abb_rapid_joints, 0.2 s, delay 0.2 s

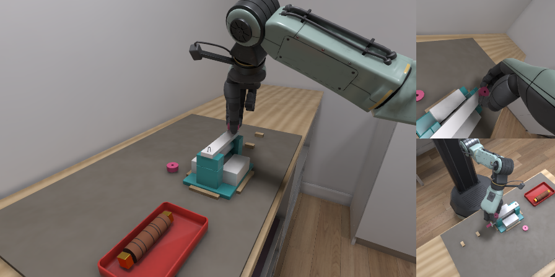R joints 1 32 81 -34 -97 62, 715 -115 127, 1 1 -100, 32 -95 -1, 21, tips 18 35 148, 31 76 149, 7 75 149, -13 52 68. Torso joints 691. Camera 522 415 334, 41 -82 -41, -89 -46 2
MoveAbsJ [0.7,31.8,80.9,-34.3,-97.0,61.7], vmax, fine, tool0;
g_MoveTo 21.2;
Set_thumb [18.0,35.2,148.3];
Set_index [30.8,75.9,149.4];
Set_middle [7.4,75.3,148.5];
Set_ring [-13.3,51.6,67.9];
Set_torso [691.2];

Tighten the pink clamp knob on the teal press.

MoveAbsJ [-0.6,44.1,58.5,-37.6,-109.9,95.4], vmax, fine, tool0;
g_MoveTo 6.3;
Set_thumb [22.4,48.4,144.6];
Set_index [29.8,70.0,148.1];
Set_middle [8.2,71.7,147.7];
Set_ring [-13.3,51.6,66.9];
